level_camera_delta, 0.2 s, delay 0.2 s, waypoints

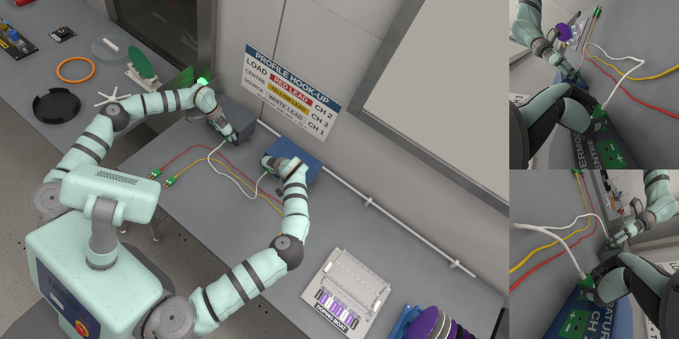R 186 1063 657, 20 93 31, -79 -3 61, 18, tips 16 25 104, 17 55 105, 2 55 105. L 28 1064 784, 20 96 21, -74 1 67, 18, tips 16 -26 104, 18 -57 105, 5 -57 105. Base. Camera 1900, 10 85 52, 99 -12 0

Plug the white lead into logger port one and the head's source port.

R503502503500501500486t501512497i500492498m501495499 L501501501500499500486t501489497i499508498m500504499 B500500500
